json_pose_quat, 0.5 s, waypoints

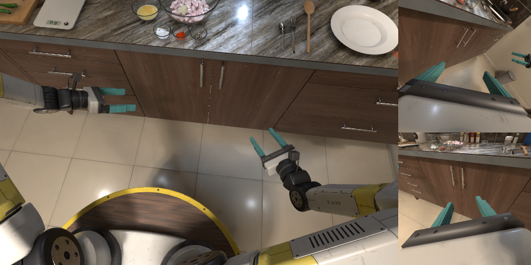R 528 -324 815, 82 39 -42, 49 -85 19, 65. L 617 198 823, 42 -75 -51, -71 -62 33, 110. Camera 191 -132 1586, 39 5 -92, 12 -99 0
{"right": {"position": [0.528, -0.324, 0.815], "rotation": [0.063, -0.799, -0.268, -0.536], "gripper": 0.065}, "left": {"position": [0.617, 0.198, 0.823], "rotation": [0.329, 0.820, -0.287, 0.370], "gripper": 0.110}}

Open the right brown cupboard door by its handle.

{"right": {"position": [0.627, -0.269, 0.789], "rotation": [0.053, -0.813, -0.178, -0.552], "gripper": 0.048}, "left": {"position": [0.618, 0.199, 0.823]}}
